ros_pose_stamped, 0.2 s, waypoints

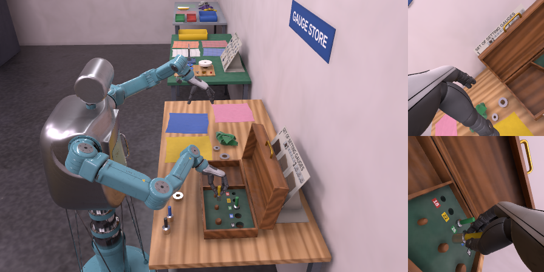R 566 -107 120, 12 -38 -92, 99 4 11, 6, tips 15 35 125, 24 58 126, 6 55 125. L 507 276 383, 0 0 -100, -100 0 0, 96, tips 15 12 123, 21 -106 124, 4 -106 125. Base. Camera 416 -1245 1143, 6 84 -53, 100 -7 0
right_pose: {position: {x: 0.5665, y: -0.1072, z: 0.1203}, orientation: {x: 0.687, y: 0.698, z: -0.096, w: 0.177}}
right_gripper: {position: 0.0062}
right_thumb: {thumb_x: 0.0150, thumb_y: 0.0350, thumb_z: 0.1247}
right_index: {index_x: 0.0241, index_y: 0.0577, index_z: 0.1265}
right_middle: {middle_x: 0.0061, middle_y: 0.0549, middle_z: 0.1247}
left_pose: {position: {x: 0.5072, y: 0.2762, z: 0.3828}, orientation: {x: 0.708, y: -0.707, z: 0.000, w: 0.000}}
left_gripper: {position: 0.0960}
left_thumb: {thumb_x: 0.0152, thumb_y: 0.0120, thumb_z: 0.1231}
left_index: {index_x: 0.0212, index_y: -0.1056, index_z: 0.1242}
left_middle: {middle_x: 0.0041, middle_y: -0.1062, middle_z: 0.1253}
base: {forward: 0.0000, left: 0.0000, turn_left: 0.000}

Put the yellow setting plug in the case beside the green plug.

right_pose: {position: {x: 0.5885, y: -0.0786, z: 0.1203}, orientation: {x: 0.672, y: 0.690, z: -0.137, w: 0.231}}
right_gripper: {position: 0.0000}
right_thumb: {thumb_x: 0.0181, thumb_y: 0.0488, thumb_z: 0.1203}
right_index: {index_x: 0.0221, index_y: 0.0479, index_z: 0.1230}
right_middle: {middle_x: 0.0058, middle_y: 0.0502, middle_z: 0.1225}
left_pose: {position: {x: 0.5071, y: 0.2762, z: 0.3827}, orientation: {x: 0.708, y: -0.707, z: 0.000, w: 0.000}}
base: {forward: 0.0001, left: 0.0000, turn_left: 0.000}
